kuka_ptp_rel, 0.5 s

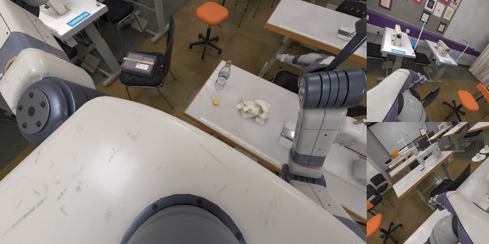R joints 36 16 -33 131 -2 -98 114, 564 -81 418, 65 60 -46, 63 -77 -12, 96, tips 15 -12 123, 21 106 124, 4 106 125, -13 107 122, -28 104 102. L joints 112 75 -88 131 42 -102 152, 527 397 558, 87 -3 -49, -2 -100 1, 96, tips 15 12 123, 21 -106 124, 4 -106 125, -13 -107 122, -28 -104 102. Torso joints 777. Base. Head 33 69. Camera 97 31 702, 30 20 -93, 55 -84 0

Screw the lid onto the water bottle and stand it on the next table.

R: PTP_REL {A1 0.52, A2 -0.69, A3 -0.88, A4 -0.50, A5 -0.74, A6 -0.42, A7 0.08}
L: PTP_REL {A1 -0.24, A2 1.05, A3 -0.13, A4 -0.29, A5 -0.16, A6 1.22, A7 -0.48}
SET_base({forward 0.1, left 26.3, turn_left -2.77})
